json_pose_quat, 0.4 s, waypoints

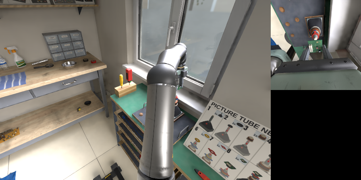R 351 -504 253, -21 0 -98, -1 -100 0, 43. Camera 3 97 681, 65 -50 -57, -61 -80 0
{"arm": {"position": [0.351, -0.504, 0.253], "rotation": [0.000, 0.994, -0.004, -0.105], "gripper": 0.043}}

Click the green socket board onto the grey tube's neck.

{"arm": {"position": [0.352, -0.505, 0.218], "rotation": [-0.007, 0.995, -0.004, -0.100], "gripper": 0.030}}
